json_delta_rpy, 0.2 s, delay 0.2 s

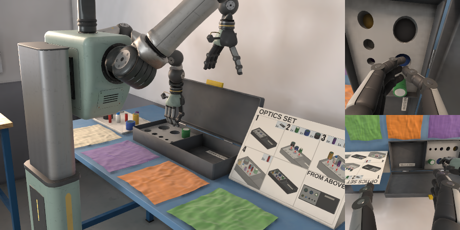R 502 -249 409, 0 0 -100, 0 100 0, 126, tips 0 -75 145, 23 74 147, 0 74 147, -23 74 147. L 538 52 97, 0 0 -100, 100 -5 0, 0, tips 0 8 144, 23 -2 146, 0 -7 147, -23 -2 146. Base. Camera -597 -1107 647, 66 69 -30, 73 -69 2

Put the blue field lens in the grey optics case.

{"right": {"position": {"x": 0.1, "y": -0.5, "z": -0.1}}, "left": {"position": {"x": -5.5, "y": 17.9, "z": 11.2}, "grip": 0.20, "thumb": {"thumb_x": 0.0, "thumb_y": 21.1, "thumb_z": 1.5}, "index": {"index_x": 0.0, "index_y": -18.7, "index_z": 1.5}, "middle": {"middle_x": 0.0, "middle_y": -18.1, "middle_z": 1.0}, "ring": {"ring_x": 0.0, "ring_y": -18.7, "ring_z": 1.1}}}
